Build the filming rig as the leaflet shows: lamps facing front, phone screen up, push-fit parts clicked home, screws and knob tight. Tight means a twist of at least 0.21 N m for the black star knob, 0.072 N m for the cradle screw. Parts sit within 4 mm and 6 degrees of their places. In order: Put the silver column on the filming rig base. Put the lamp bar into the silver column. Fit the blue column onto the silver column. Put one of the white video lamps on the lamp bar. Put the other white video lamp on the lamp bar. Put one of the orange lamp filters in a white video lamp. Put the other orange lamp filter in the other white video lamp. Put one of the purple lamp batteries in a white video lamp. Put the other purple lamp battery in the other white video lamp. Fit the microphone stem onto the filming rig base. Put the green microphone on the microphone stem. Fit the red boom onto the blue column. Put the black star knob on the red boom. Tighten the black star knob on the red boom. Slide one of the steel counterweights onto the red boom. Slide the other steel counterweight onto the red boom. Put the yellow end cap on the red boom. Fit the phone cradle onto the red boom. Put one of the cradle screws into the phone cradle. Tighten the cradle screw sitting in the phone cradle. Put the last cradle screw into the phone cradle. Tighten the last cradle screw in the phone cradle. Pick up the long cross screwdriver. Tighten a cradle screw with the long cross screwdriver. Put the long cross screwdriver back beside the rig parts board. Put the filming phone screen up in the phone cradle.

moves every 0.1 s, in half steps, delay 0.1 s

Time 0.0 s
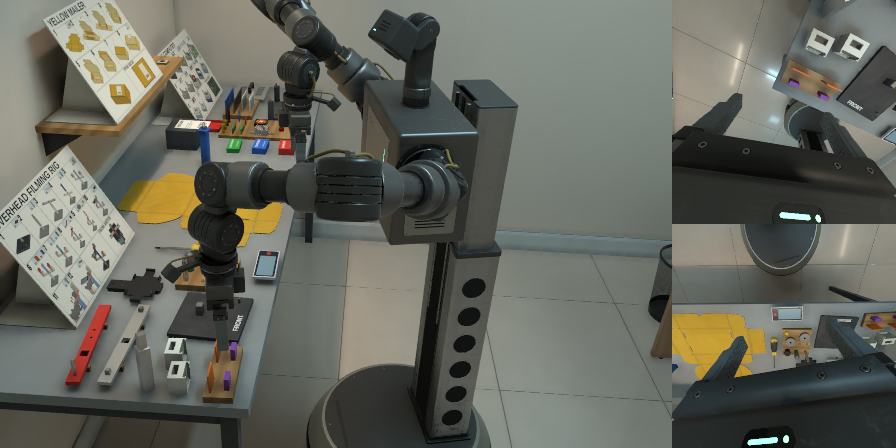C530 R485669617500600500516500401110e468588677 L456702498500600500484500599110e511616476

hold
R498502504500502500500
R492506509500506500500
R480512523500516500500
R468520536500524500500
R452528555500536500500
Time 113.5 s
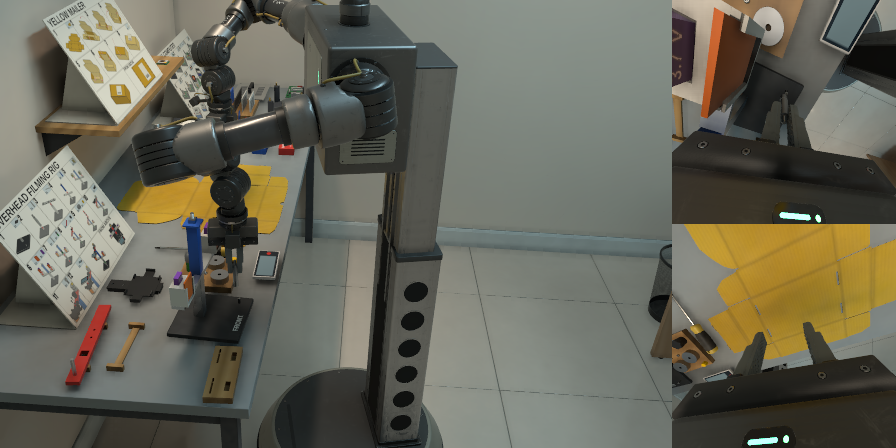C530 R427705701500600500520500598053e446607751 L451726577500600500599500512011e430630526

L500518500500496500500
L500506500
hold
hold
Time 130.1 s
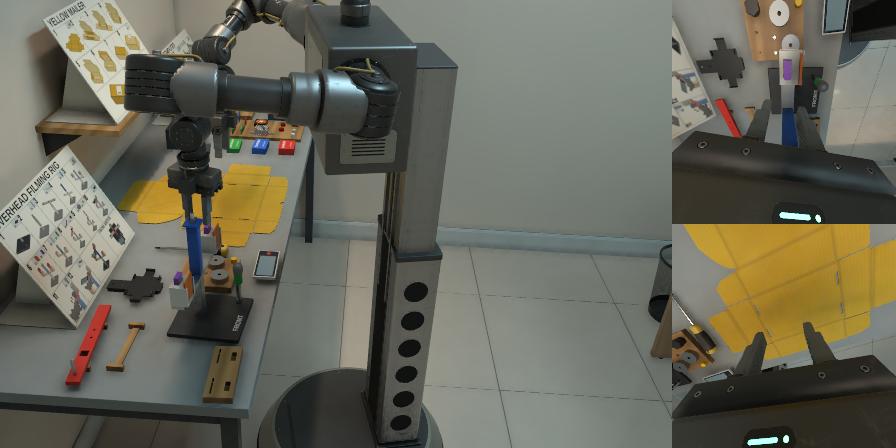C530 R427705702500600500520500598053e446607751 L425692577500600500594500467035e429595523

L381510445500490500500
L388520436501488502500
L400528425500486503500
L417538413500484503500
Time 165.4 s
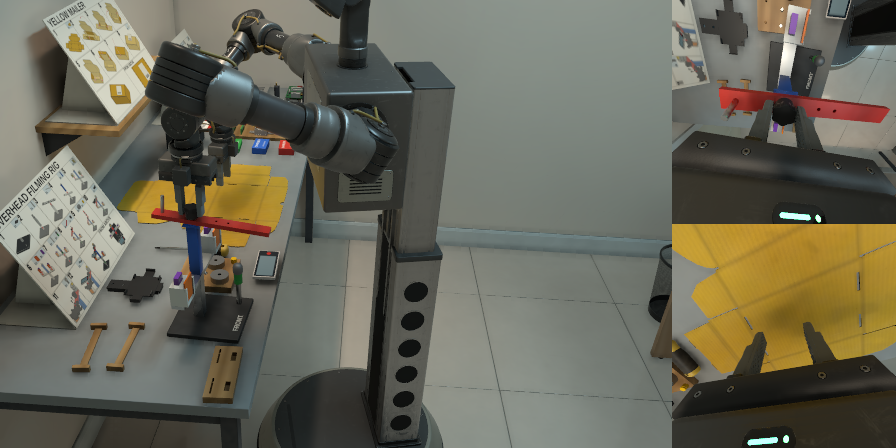C530 R427728702500600500520500598053e446629751 L431679564500600500592500460031e445586508

L500500500500630500500
L500500500500630500500
L500500500500632500500e503496503
L500500500500630500500
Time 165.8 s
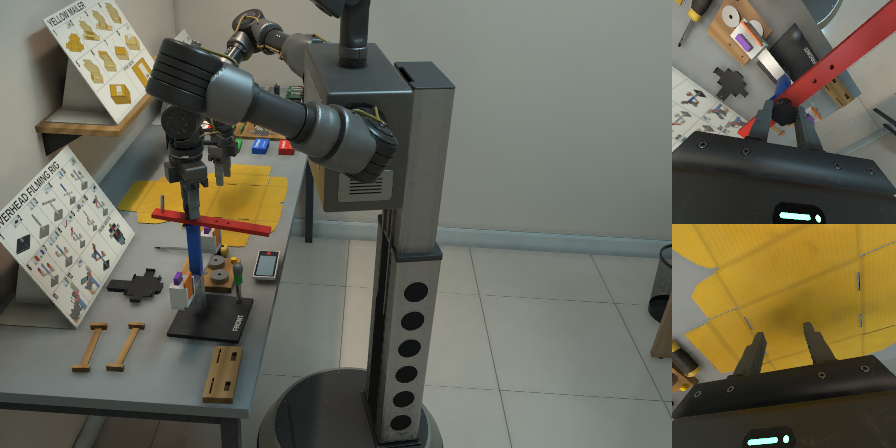C530 R427728702500600500521500598053e446629751 L431679564500600500529500404031e445585509

L500500500500632500500
L500500500501632502500e503494503
L500500500500630500500
L500500500500632500500
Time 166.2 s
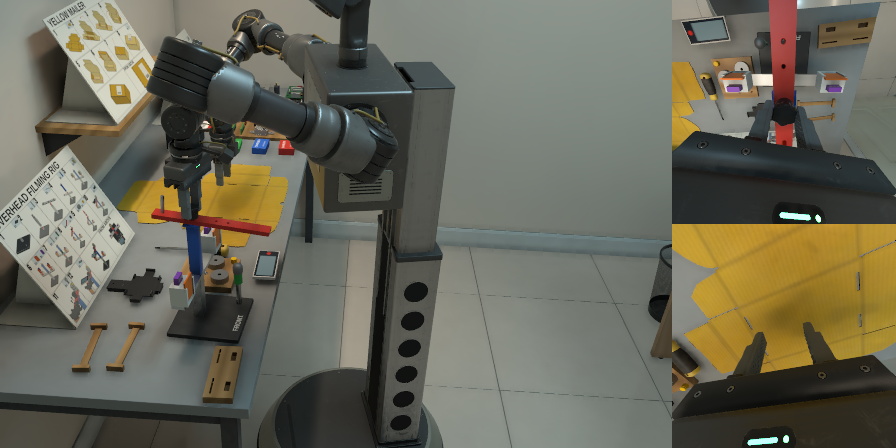C530 R427727702500600500520500598053e446629751 L431679564500600500446500416031e445583509

L500500500500632500500e503494503
L502500499500630500500
L502500499500632500500
L502500499500630500500e503494503
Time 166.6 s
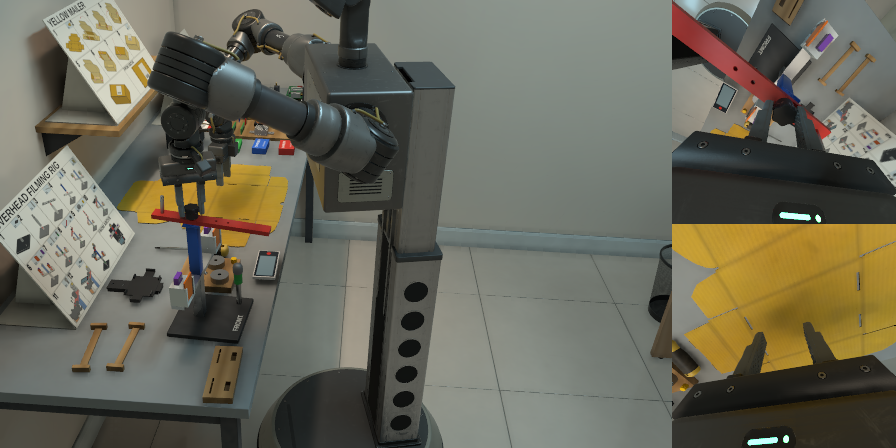C530 R427728702500600500520500598053e446629751 L431679564500600500401500488031e446583510

L502500499500630500500
L502500499500630500500
L502500499500632500500e503494503
L502500499500630500500
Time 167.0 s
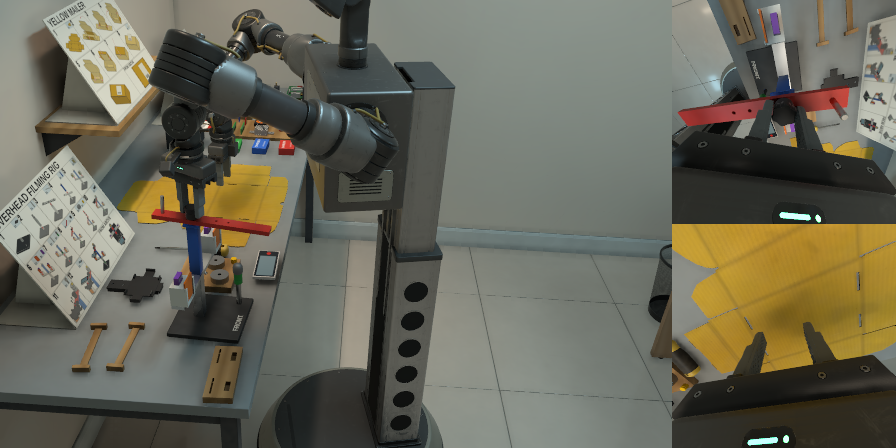C530 R427728702500600500520500598053e446629751 L431679564500600500427500568031e446582510

L502500499500624500500
L502500499500582500500
L500500500500538500500
hold
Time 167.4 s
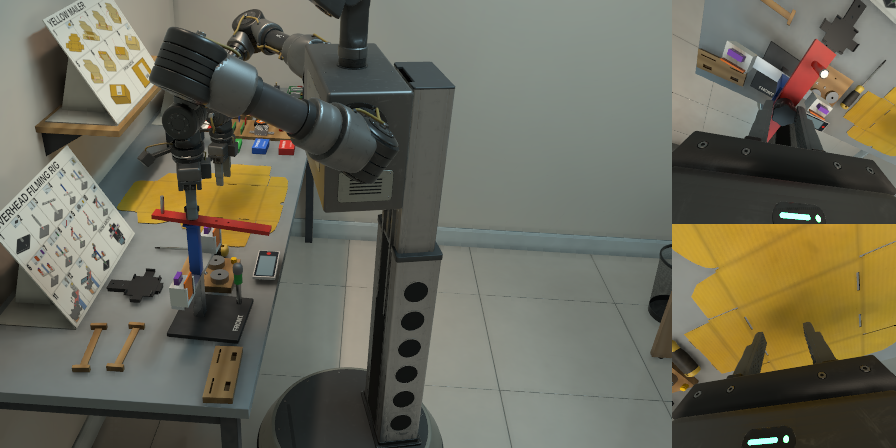C530 R427728702500600500520500598053e446629751 L431679564500600500486500599031e446581510

hold
hold
L500500500500498500511
hold
L500500500500500500500
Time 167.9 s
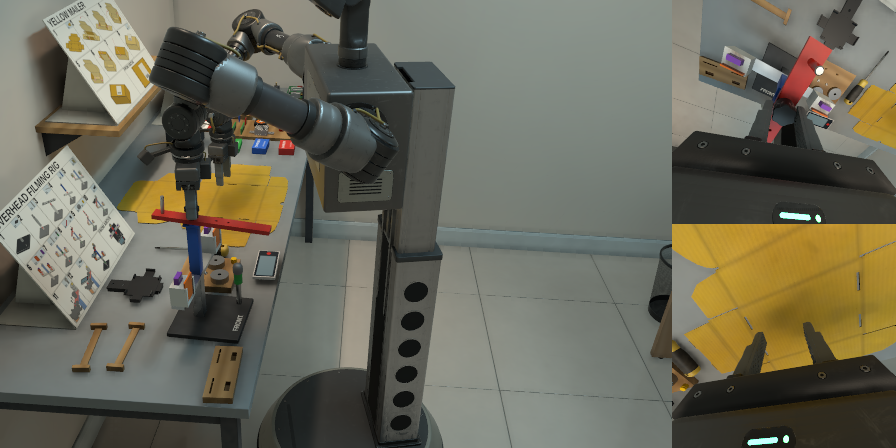C530 R427727702500600500520500598053e446629751 L431679564500600500487500599039e446581511

hold
L502500499500474500500e503496500
L500500500500428500500
L500500500500388500500
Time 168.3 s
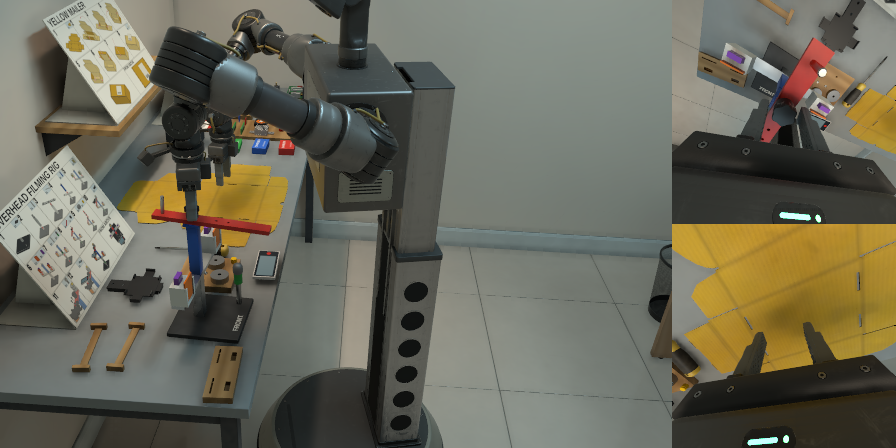C530 R427728701500600500520500598053e446629751 L431679564500600500469500595042e446581511

L498500501500374500500e497504497
L500500500500370500500
L500500500500368500500
L500500500500368500500e498504494
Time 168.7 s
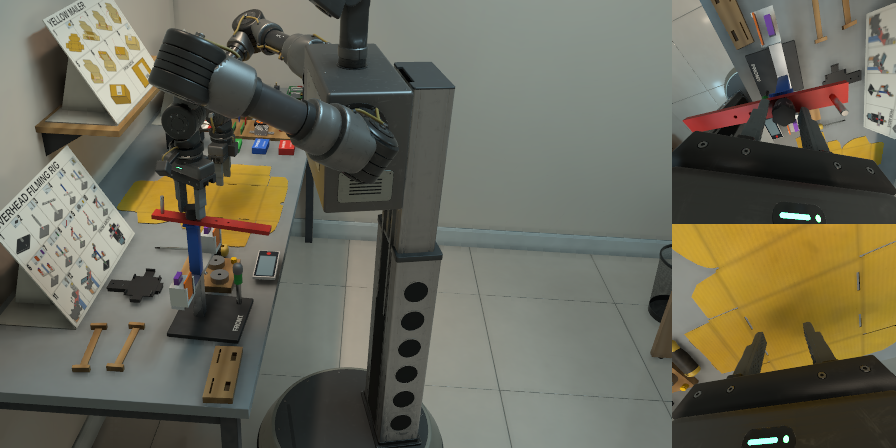C530 R427727702500600500520500598053e446629751 L431679564500600500408500538042e446582510

L499500498501370502500
L499500498500370500500
L500500500500370500500e499504496
L500500500500368500500
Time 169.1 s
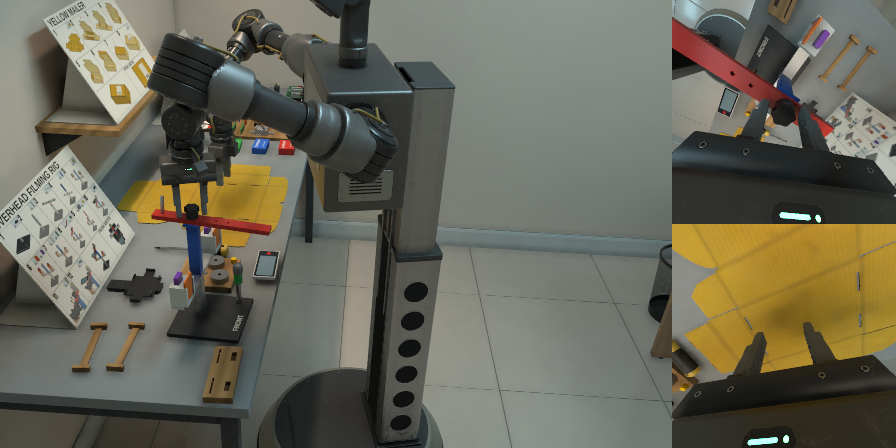C530 R427728701500600500520500598053e446629751 L431679564500600500411500454042e445583509

L500500500500370500500
L500500500500370500500e499504496
L499500498500370500500
L500500497500370500500
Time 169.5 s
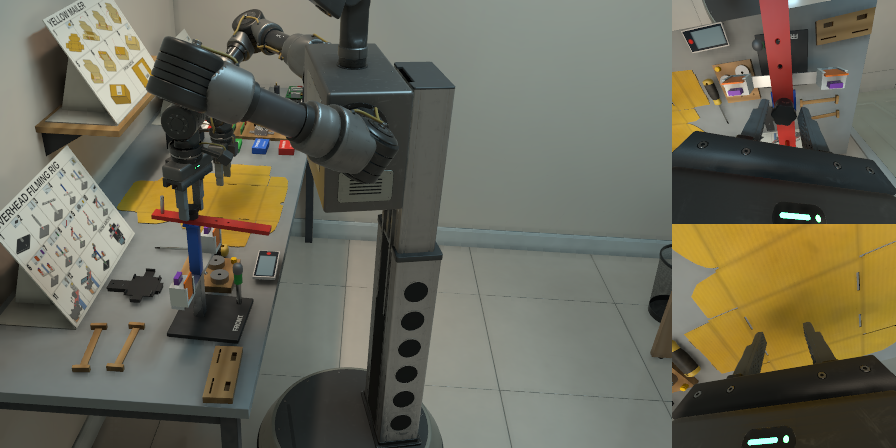C530 R427728701500600500520500598053e446629751 L431679564500600500479500402042e445584509

L502500499500370500500e499502496
L502500499500370500500
L502500499500370500500
L502500499500370500500e499504498
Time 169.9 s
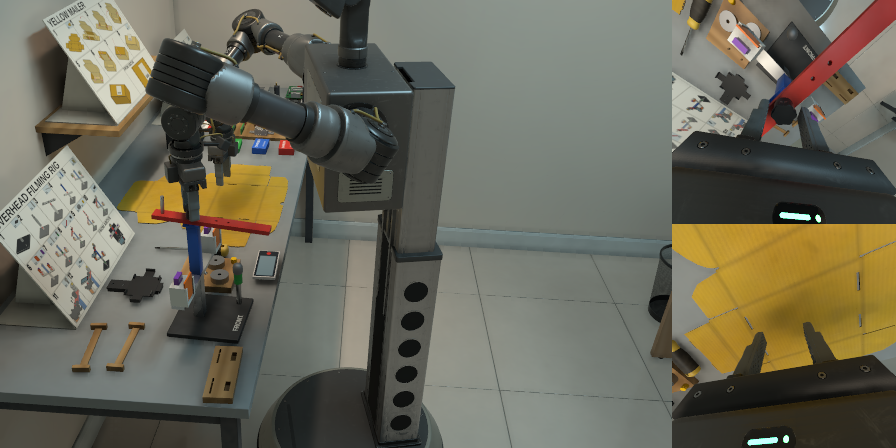C530 R427727702500600500521500598053e446629751 L431679564500600500561500421042e445585508

L500500500500370500500
L500498500500370500500
L503500500502370499500e499504498
L502500499500368500500
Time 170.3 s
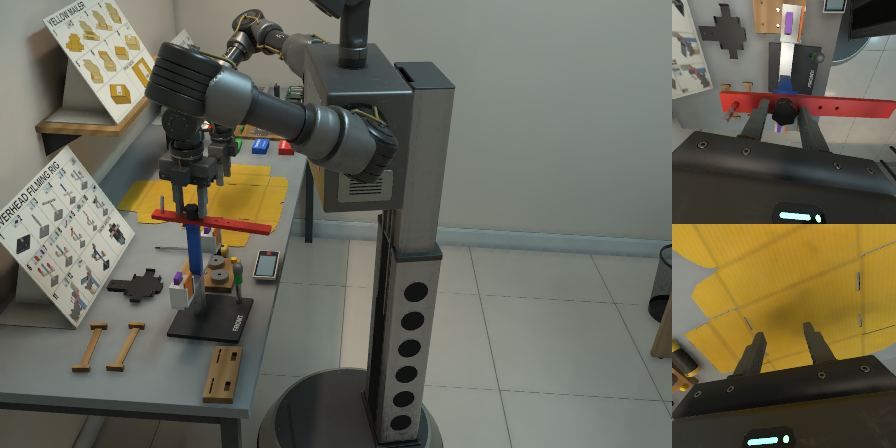C530 R427727702500600500520500598053e446629751 L431679564500600500600500496042e444586508

L502500499500370500500
L500500500500396500460
L500500500500442500460
L500500500500482500460
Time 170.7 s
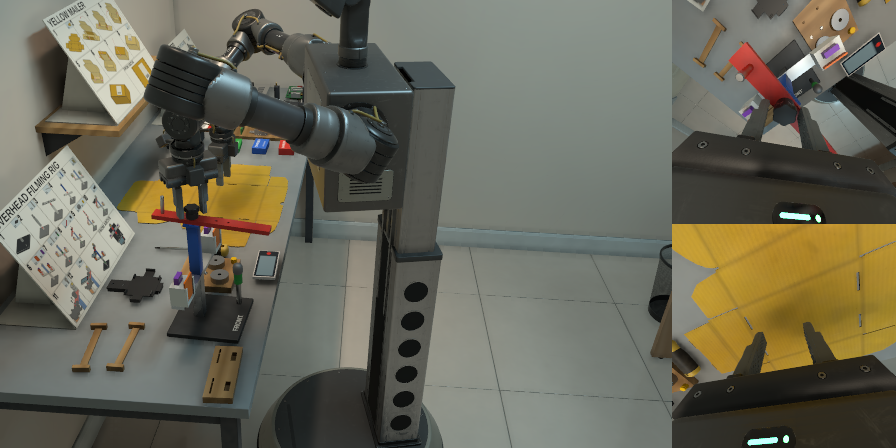C530 R427727702500600500520500598053e446629751 L431679564500600500580500560031e444587508

L500500500500498500500
L500500500500526500500e503494500
L500500500500572500500
L500500500500612500500
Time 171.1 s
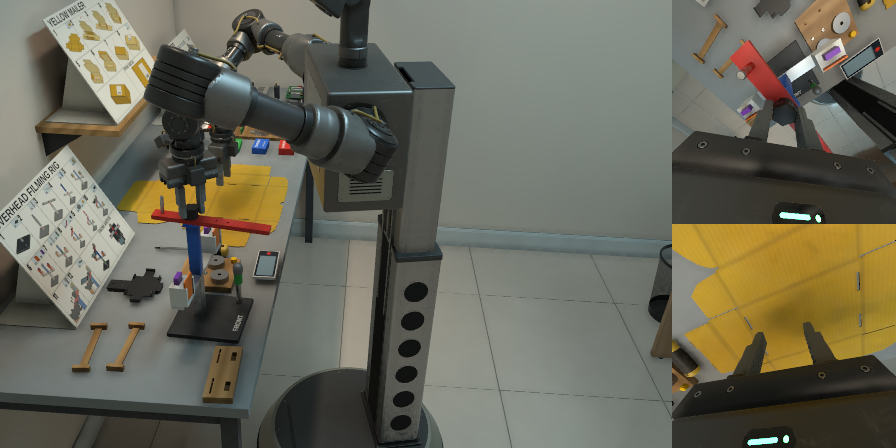C530 R427728701500600500520500598053e446629751 L431679564500600500590501544031e444586508

L499500498500628500500e503494500
L499500498500630500500
L500500500500630500500
L500500500500632500500e503494503
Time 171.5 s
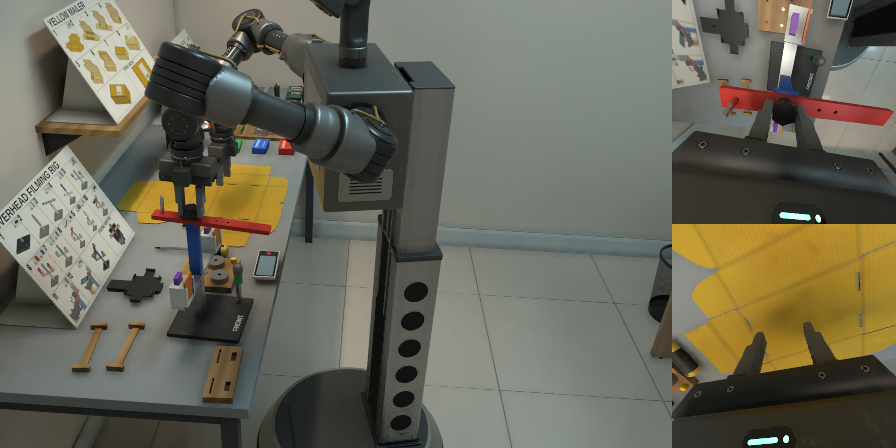C530 R427727702500600500521500598053e446629751 L431679564499600500592501461031e444586508

L500500500500630500500
L500500500500630500500
L500500500500632500500e501496504
L500500500500632500500
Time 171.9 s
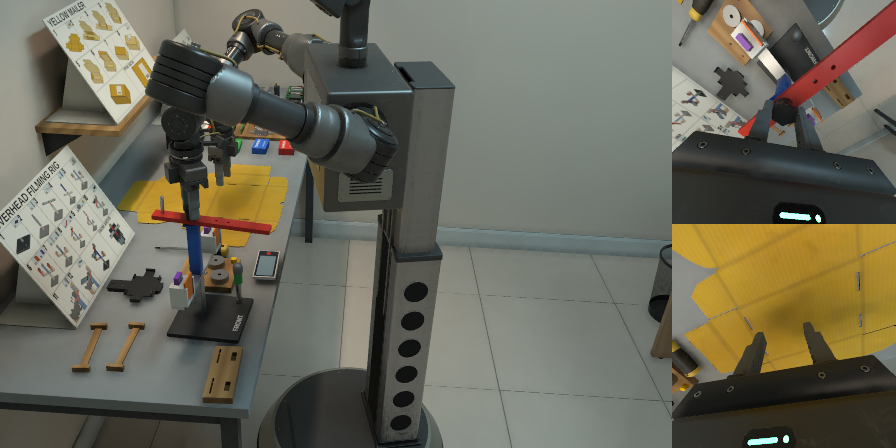C530 R427728702500600500521500598053e446629751 L431679564500600501529501404031e445585508

L501500502498630501500
L501500502498630501500e502494506
L500500500498630501500
L502500499500630500500
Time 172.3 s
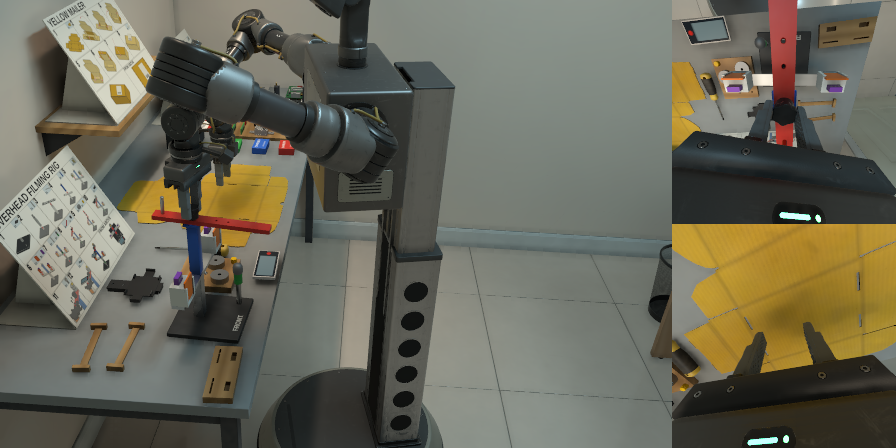C530 R427728702500600500520500598053e446629751 L431679564500600501445501416031e445584509

L502500499500630500500e501492504
L502500499500632500500
L502500499500632503500
L502500499501630502500e504492505
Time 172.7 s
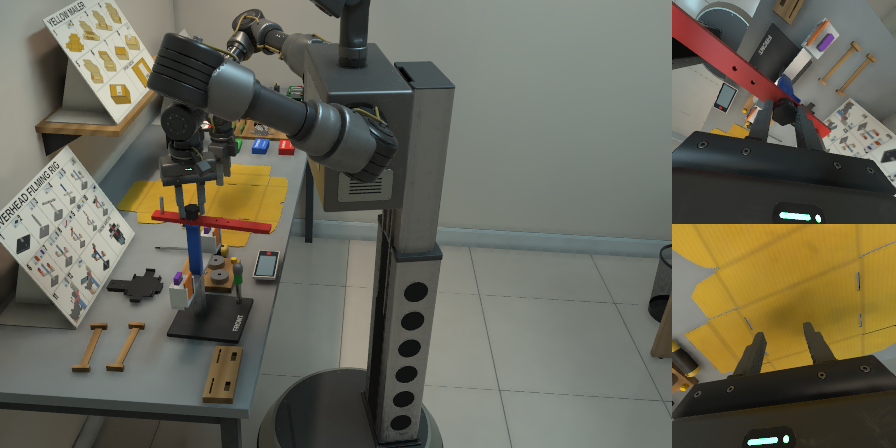C530 R427728702500600500521500598053e446629751 L431679564500600500401500489031e445583510

L502500499500630500500
L502500499500632500500
L500500497501630502500
L500500497501630502500e505494503
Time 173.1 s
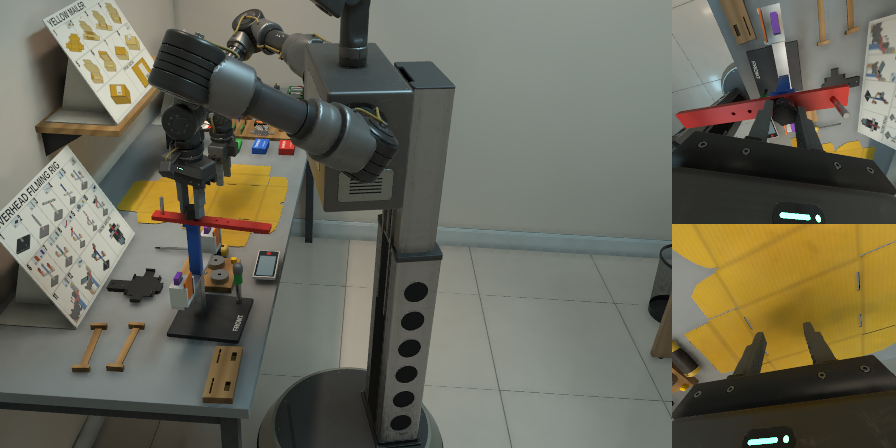C530 R427728702500600500521500598053e446629751 L431679564501600500427500569031e446582510

L500500497501630502500
L499500498501604502500
L499500498500558500500
L499500498501518502500
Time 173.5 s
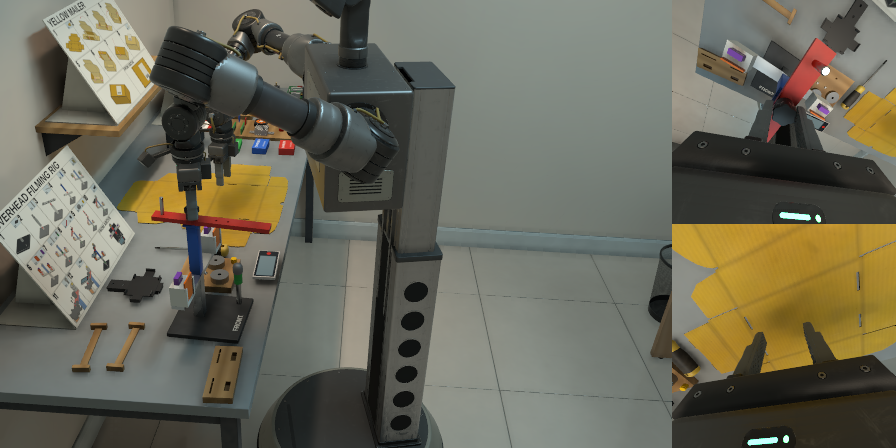C530 R427727702500600500520500598053e446629751 L431679564501600500486500599031e446581511

hold
hold
L500500500500500500512
hold
hold
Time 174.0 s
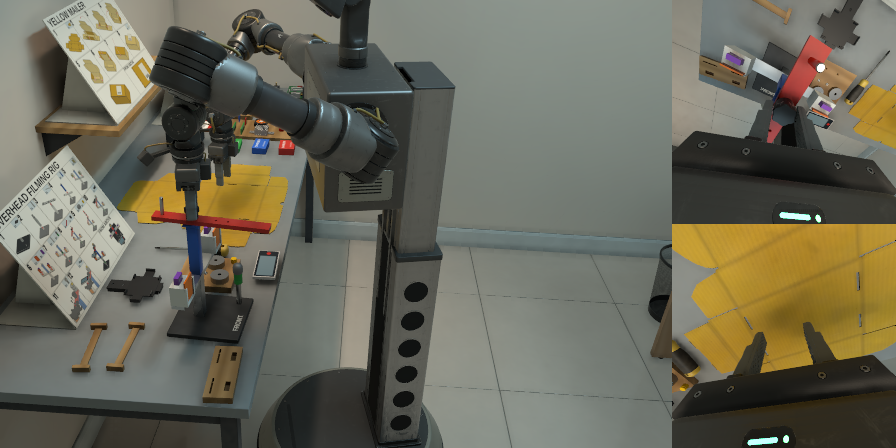C530 R427727702500600500520500598053e446629751 L432679564500600500488500599031e446581511

hold
L500500500501492502500
L500500500500452500500
L500500500500406500500e499502498
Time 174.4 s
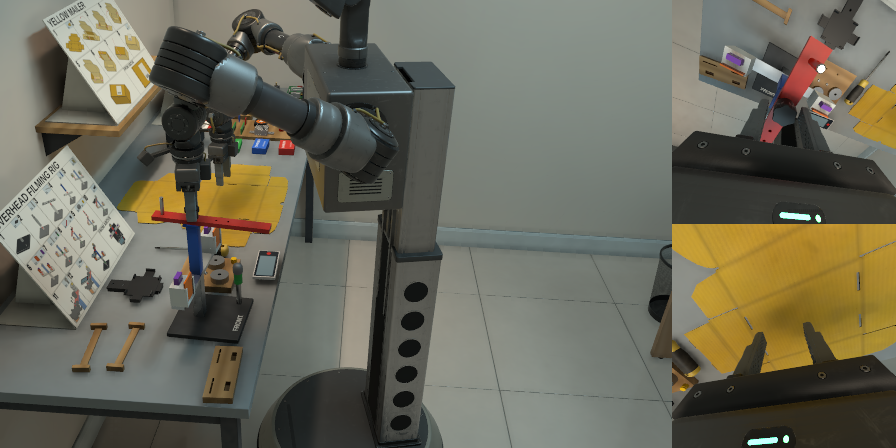C530 R427727702500600500520500598053e446629751 L431679564500600500484500599043e446581510

L500500500500378500500
L498500501500372500500
L500500500500370500500e497506497
L500500500500368500500
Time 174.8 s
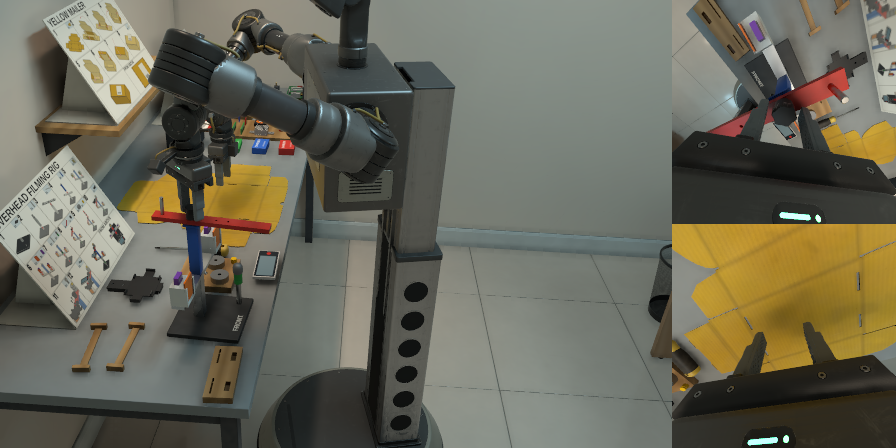C530 R427727702500600500520500598053e446629751 L431679564500600500418500558043e446582510

L500500500500368500500e500502497
L500500500500370500500
L500500500500368500500
L500500500500370500500e499504496
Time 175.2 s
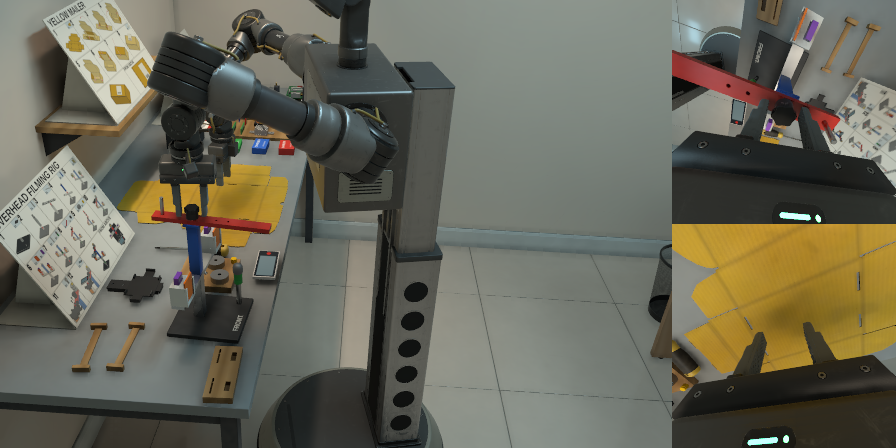C530 R427728702500600500520500598053e446629751 L431679564500600500403500475043e445583510

L499500498501370502500
L499500498500370500500
L500500500500368500500e497504497
L500500500500370500500
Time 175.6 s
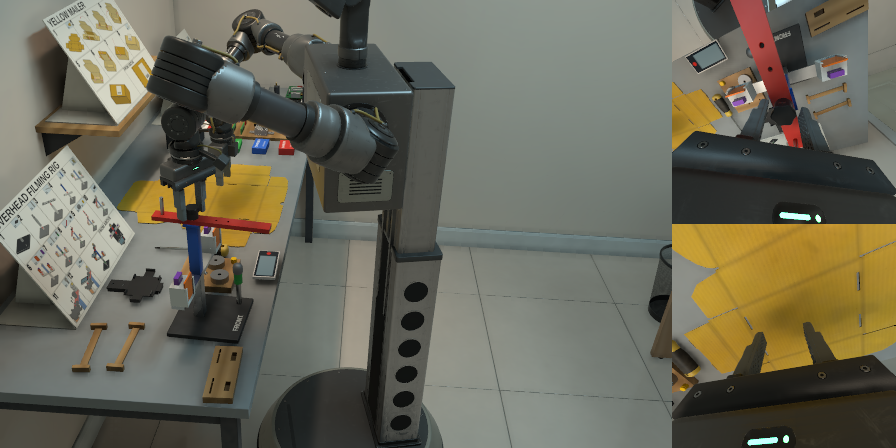C530 R427727701500600500520500598053e446629751 L431679564500600500458500409043e445585509

L500500500500370500500
L502500499500370500500e499504496
L500500497500370500500
L500500497500370500500
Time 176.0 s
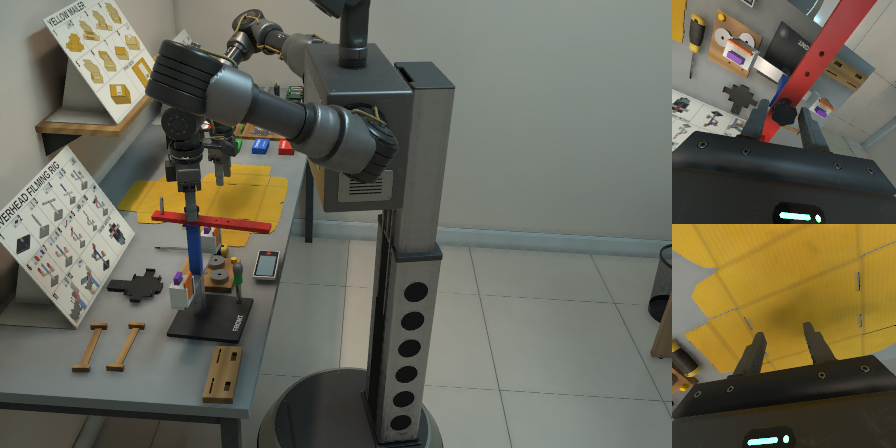C530 R427728702500600500521500598053e446629751 L431679564500600500543500410043e445585508

L502500499500370500500e499502498
L502500499500368500500
L502498499500372500500
L501500502502370499500e499504498
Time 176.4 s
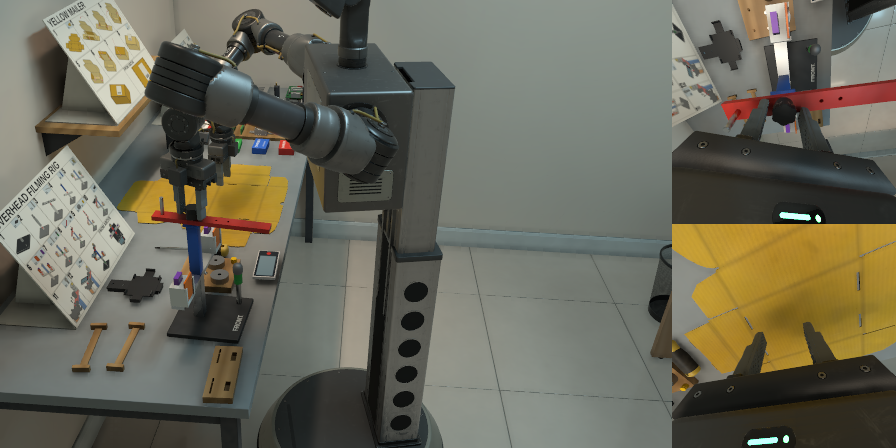C530 R427727702500600500520500598053e446629751 L431679563499600500597500474043e444586508

L501500502502370499500
L502500499500376500460
L502500499500418500460
L500500500500462500460
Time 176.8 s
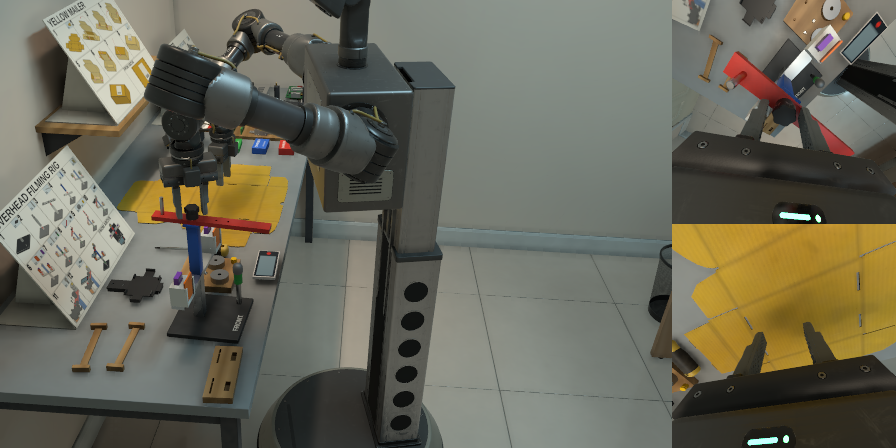C530 R427727702500600500520500598053e446629751 L431679564500600500584500554040e444587508

L500500500500492500467
L500500500500508500500
L500500500500550500500e503494500
L498500501500594500500
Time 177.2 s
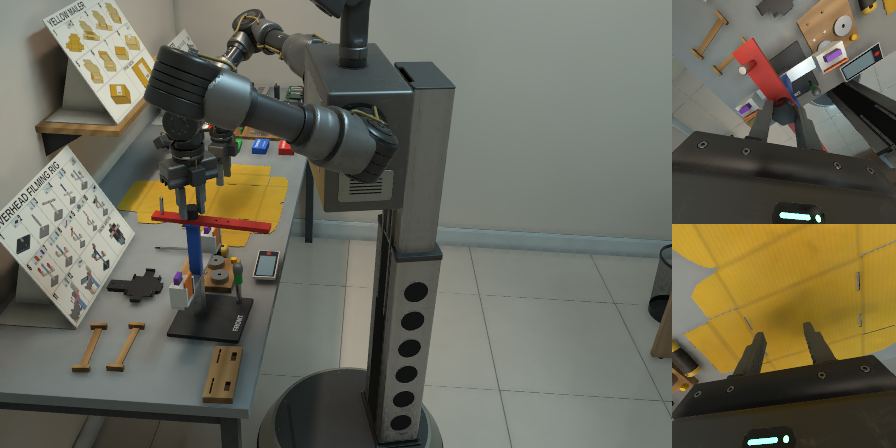C530 R427727702500600500520500598053e446629751 L431679564500600500582500557030e444587508

L498500501500622500500
L498500501500628500500e503494500
L500500500500630500500
L500500500500630500500
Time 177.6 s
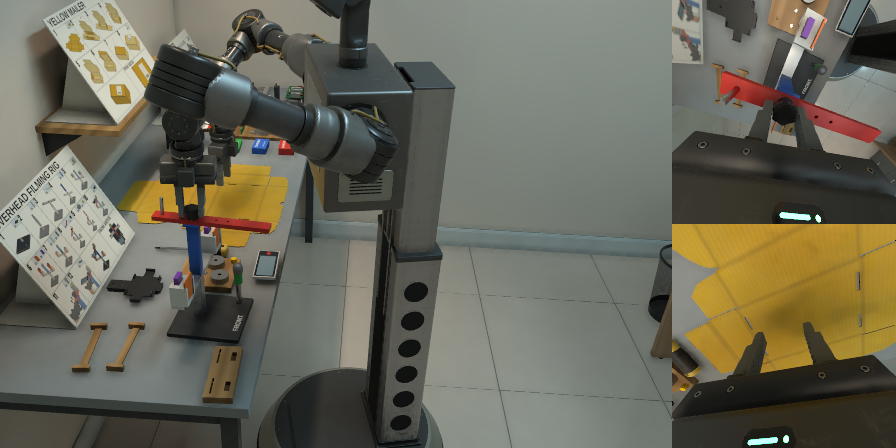C530 R427727701500600500520500598053e446629751 L431679564500600500598500482030e444586508

L500500500500630500500e503494503
L500500500500630500500
L501500502500630500500
L501500502500630500500
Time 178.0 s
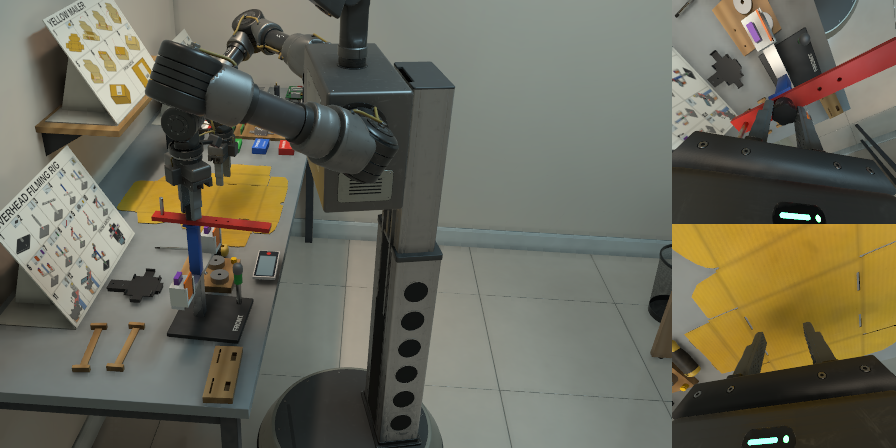C530 R427727702500600500521500598053e446629751 L431679564500600501550501413030e445585508

L501500502500630500500e502492506
L503500500500630500500
L503500500498630501500
L503500500498632501500
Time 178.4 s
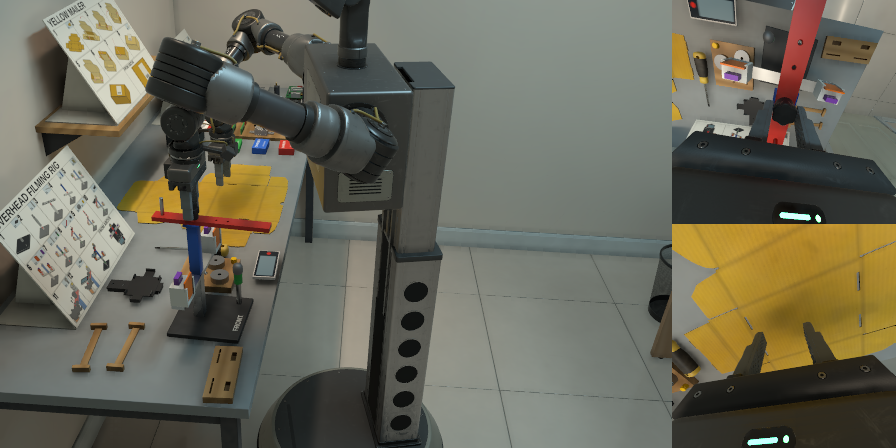C530 R427728702500600500521500598053e446629751 L431679564500600501467501406030e445584509

L502500499500632500500e503492503
L502500499500630500500
L502500499500630500500
L502500499501630502500
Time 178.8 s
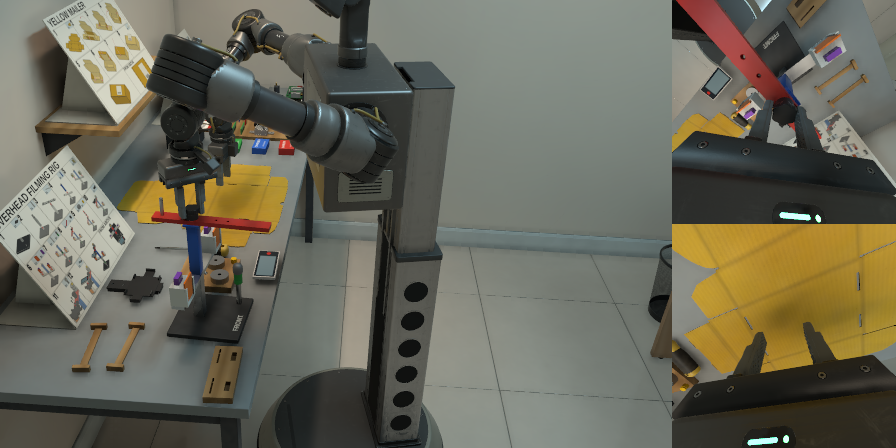C530 R427727702500600500521500598053e446629751 L431679564500600500406500465030e445583510

L500500497501630502500e504492502
L500500497501630502500
L500500497498630501500
L500500497498620501500
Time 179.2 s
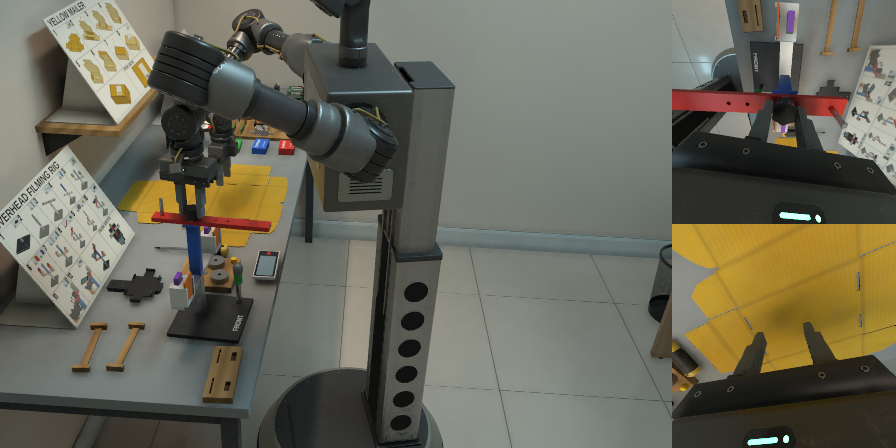C530 R427727702500600500521500598053e446629751 L431679564501600500413500549030e445582510

L500500497501582502500e504494502
L500500497501538502500
L500500500500510500500
hold
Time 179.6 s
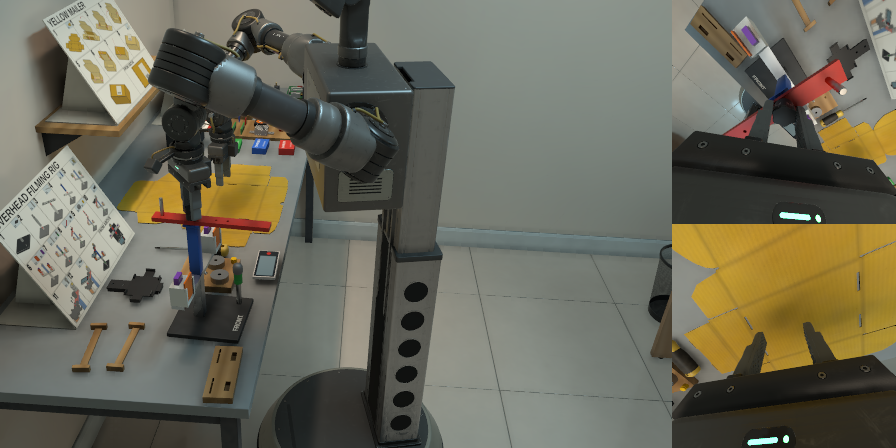C530 R427727701500600500520500598053e446628751 L431679564500600500444500583030e446581510

hold
L502500499
L502500499500502500512
hold
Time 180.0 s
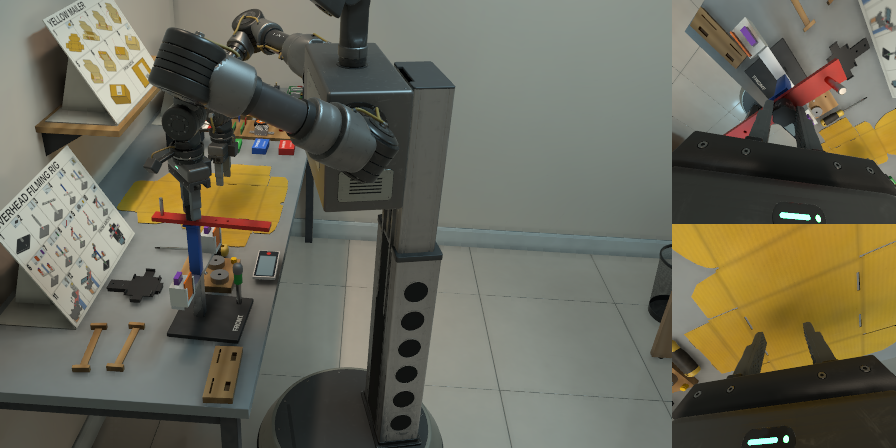C530 R427727701500600500520500598053e446628751 L431679564500600500444500583030e446581510

hold
hold
hold
hold
